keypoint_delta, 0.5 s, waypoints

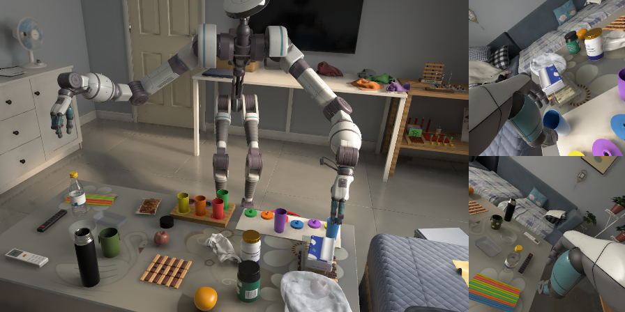R -778 613 1583, -1 100 -7, -20 -7 -98, 27, tips 21 25 153, 22 90 154, 9 54 93. L 445 830 1274, 0 100 0, 22 0 97, 66, tips 21 -15 153, 30 -102 155, 6 -102 154. Camera 967, 1 41 91, 100 -3 0

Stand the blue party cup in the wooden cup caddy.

R500500500t500500500i500500500m500499500 L499536500499499492503499509t500496500i500503500m500502500
